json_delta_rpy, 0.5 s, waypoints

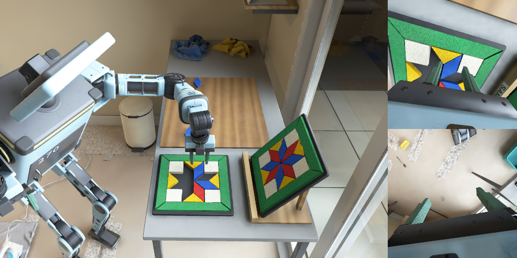R 332 -318 251, 0 0 -100, 20 98 0, 110. L 567 272 57, 0 0 -100, 85 52 0, 47. Base. Camera 977 -474 988, -38 64 -67, 86 51 0

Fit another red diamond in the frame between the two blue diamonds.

{"right": {"position": {"x": -0.1, "y": 0.3, "z": 0.1}}, "left": {"position": {"x": -81.6, "y": 185.5, "z": 0.9}, "rotation": {"roll": 0.1, "pitch": -0.3, "yaw": 12.8}, "grip": 0.49}, "base": {"forward": 0.1, "left": 0.2, "turn_left": 0.0}}
